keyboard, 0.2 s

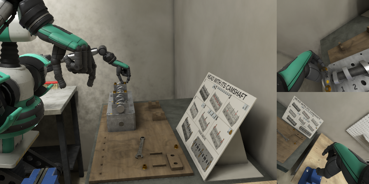R -150 126 590, 0 100 0, 100 0 7, 30, tips 15 16 125, 15 78 126, 6 44 74, -10 40 66, -22 39 59. L -97 331 1504, 5 100 1, -96 5 -26, 5, tips 16 -33 124, 16 -61 125, 7 -45 62, -10 -43 55, -22 -42 50. Base. Camera 1341, -1 26 97, 100 5 0

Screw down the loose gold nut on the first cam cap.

L> a1 q22 thumb 0 2 0 middle 0 0 1 ring 0 1 1
